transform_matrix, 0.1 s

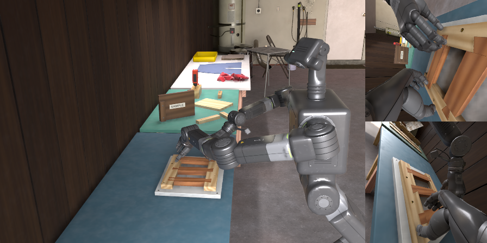R 401 -287 61, 25 6 -97, 65 73 21, 51, tips 16 14 124, 21 80 125, 4 80 125, -12 81 122, -28 83 110. L 563 -238 77, 56 -10 -82, 22 98 3, 53, tips 14 -13 124, 21 -81 125, 4 -81 125, -13 -81 121, -27 -82 110. Base. Camera 275 1370 842, 15 -93 -34, -99 -15 -4
right matrix: -0.721 0.645 0.252 0.401 0.677 0.734 0.056 -0.287 -0.149 0.211 -0.966 0.061; gripper: 0.051; thumb: 0.016 0.014 0.124; index: 0.021 0.080 0.125; middle: 0.004 0.080 0.125; ring: -0.012 0.081 0.122; little: -0.028 0.083 0.110
left matrix: -0.802 0.215 0.557 0.563 0.193 0.976 -0.099 -0.238 -0.565 0.028 -0.825 0.077; gripper: 0.053; thumb: 0.014 -0.013 0.124; index: 0.021 -0.081 0.125; middle: 0.004 -0.081 0.125; ring: -0.013 -0.081 0.121; little: -0.027 -0.082 0.110
base: 0.000 0.000 0.000

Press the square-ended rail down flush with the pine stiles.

right matrix: -0.723 0.641 0.257 0.400 0.676 0.733 0.075 -0.286 -0.140 0.227 -0.964 0.045; gripper: 0.056; thumb: 0.020 0.009 0.125; middle: 0.004 0.079 0.125; little: -0.028 0.082 0.110
left matrix: -0.797 0.238 0.555 0.564 0.212 0.971 -0.111 -0.258 -0.565 0.029 -0.824 0.069; thumb: 0.015 -0.012 0.124
